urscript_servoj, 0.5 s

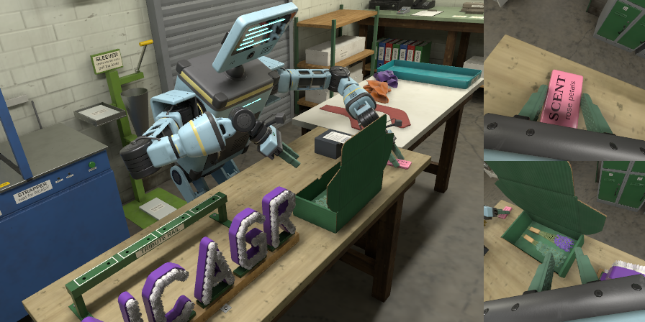R joints 122 63 -77 120 -94 59 22, 536 -192 245, 54 49 -69, 65 -76 -4, 35. L joints 109 60 -97 99 -134 52 66, 634 374 18, 64 7 -77, 14 -99 2, 56. Torso joints 383. Base. Camera 1174 -1063 829, -62 63 -47, 74 67 -7
servoj([2.1361, 1.0943, -1.3378, 2.1012, -1.6403, 1.0253, 0.3794]) # right
rq_move(175) # right
servoj([1.9021, 1.0552, -1.6937, 1.7322, -2.3364, 0.9039, 1.1435]) # left
rq_move(126) # left
set_torso([0.383])
set_base([0.000, 0.000, 0.0000])

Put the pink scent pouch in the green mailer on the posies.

servoj([2.1362, 1.0953, -1.3375, 2.1025, -1.6402, 1.0253, 0.3798]) # right
servoj([1.9332, 1.0752, -1.6738, 1.7663, -2.3004, 0.9446, 1.1177]) # left
rq_move(134) # left
